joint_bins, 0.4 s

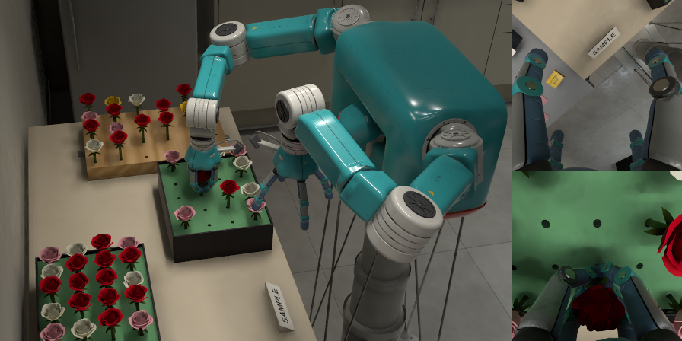R joints 66 41 -70 99 75 -86 27, 446 -151 59, 1 1 -100, 74 67 1, 1, tips 0 -5 122, 6 0 123, 0 10 122, -7 0 124. L joints 86 68 -55 123 -69 101 -13, 349 228 305, 0 0 -100, 0 -100 0, 126, tips 0 73 123, 73 0 123, 0 -73 123, -73 0 123. Torso joints 511. Base. Camera 752 1315 1259, -23 -76 -61, -96 26 3

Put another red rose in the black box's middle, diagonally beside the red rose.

130 129 129 130 130 126 129 13 128 116 133 147 128 138 129 144 137 112 127 135 128 128 128 128 128 128 128 255 128 128 128 128 128 128 128 128 128 128 128 128 128 128 128 128
